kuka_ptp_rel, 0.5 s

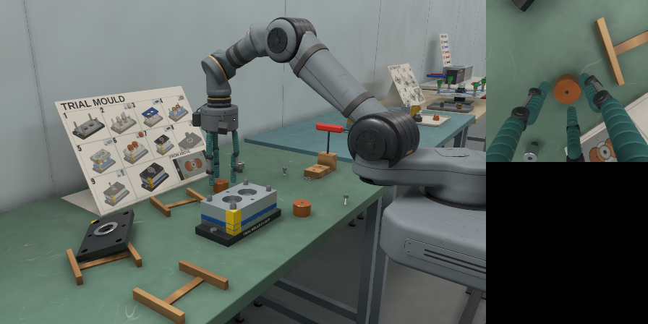R joints -32 36 44 71 -21 76 -26, 646 49 42, 0 0 -100, -1 100 0, 56. Torso joints 698. Base. Camera -61 819 411, 60 -74 -30, -78 -63 -1

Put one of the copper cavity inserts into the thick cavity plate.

PTP_REL {A1 -0.01, A2 0.03, A3 0.57, A4 0.30, A5 0.36, A6 -0.94, A7 -0.18}
GRIP(35.8)
